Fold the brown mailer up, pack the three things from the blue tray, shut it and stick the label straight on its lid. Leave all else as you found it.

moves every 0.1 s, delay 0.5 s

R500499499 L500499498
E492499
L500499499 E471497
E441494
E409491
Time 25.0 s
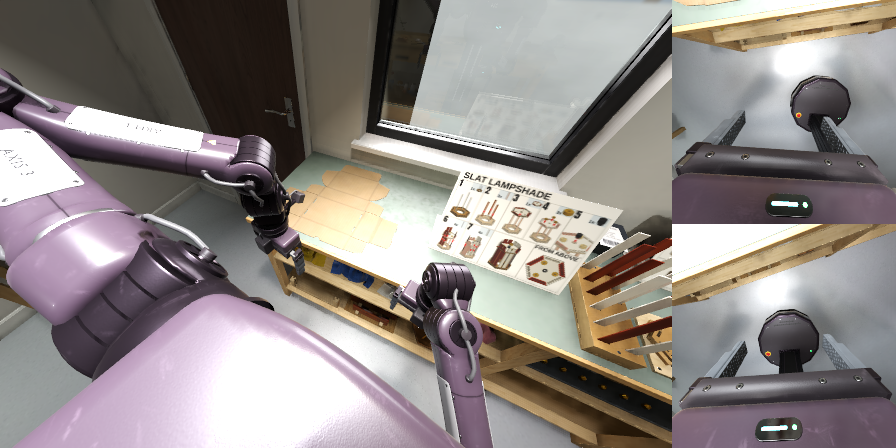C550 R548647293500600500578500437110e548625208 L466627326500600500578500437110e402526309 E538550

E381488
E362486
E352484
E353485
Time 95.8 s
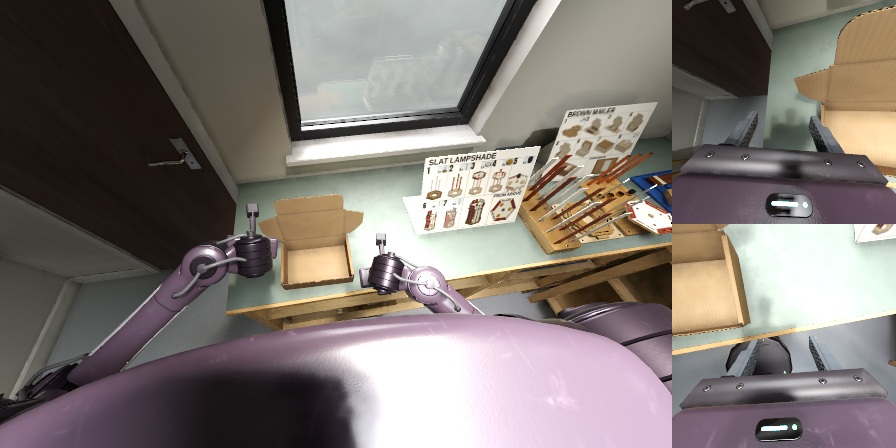C558 R534664301510596526599488507078e594611231 L438636322462575555592537513074e396607234 E492558

L470480513513503486500e492483475
L490491505
hold
hold
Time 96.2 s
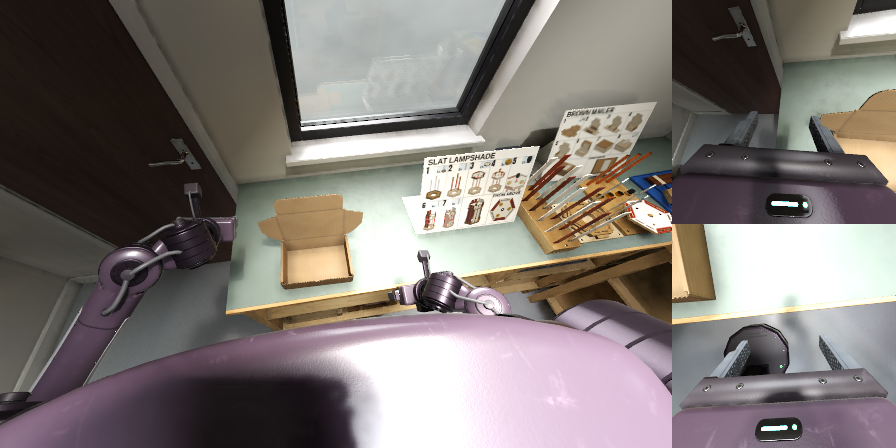C558 R555671293497597524599500513100e589601202 L420621330476567570597519516074e392604220 E492558

hold
hold
L499499497
R501500499
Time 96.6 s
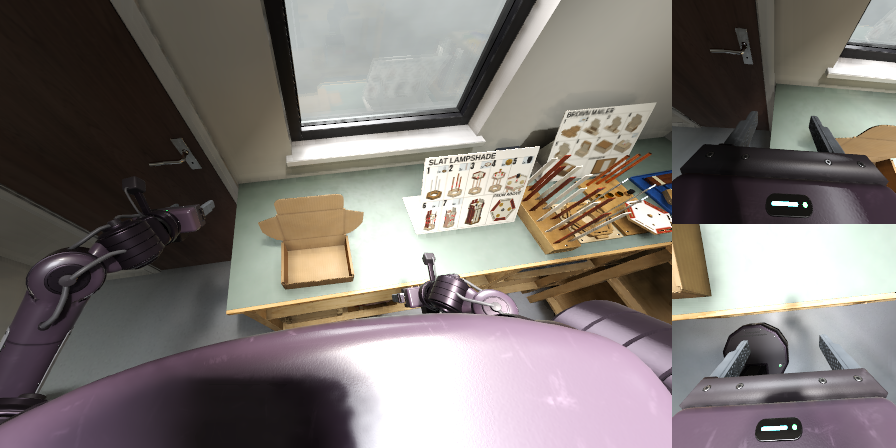C558 R557671292497597524599500514100e588599200 L410615335489559580599500513074e389597210 E492558

hold
hold
hold
hold
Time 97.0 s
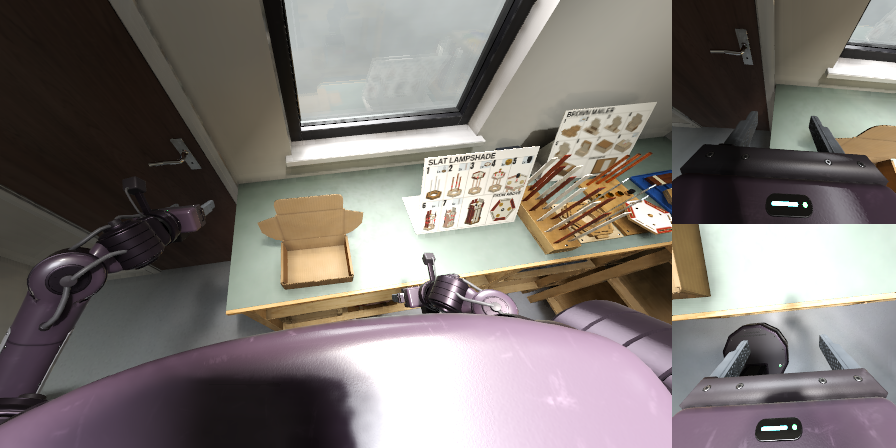C558 R556671292497597524599500513100e588599200 L410615335489559580599500514074e388597209 E492558

B500497500
B500493500
B501488500
B501484500
B501480500
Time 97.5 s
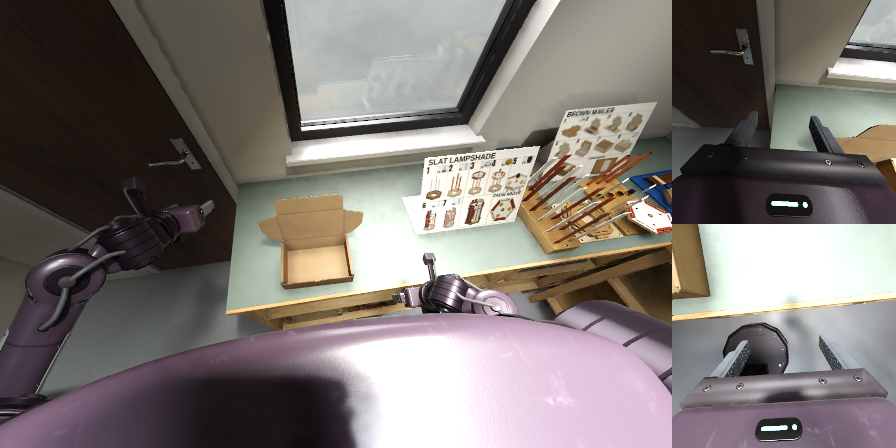C558 R557671292497597524599500513100e588599200 L409615334489559580599500514074e388597209 E492558

R502500499 B501477499
B502474499
B502470500
B502466500
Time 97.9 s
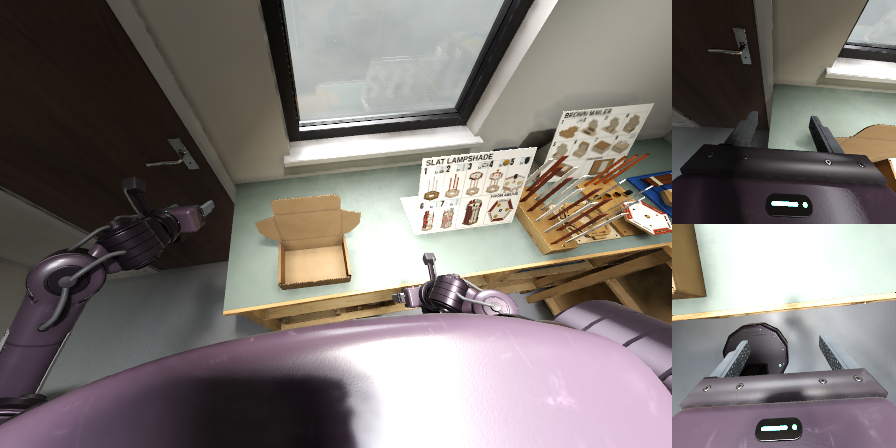C558 R557671292497597524599500513100e588599200 L410615335489559580599500514074e389597209 E492558

B502463499
B503459499
B503456500
B503453500
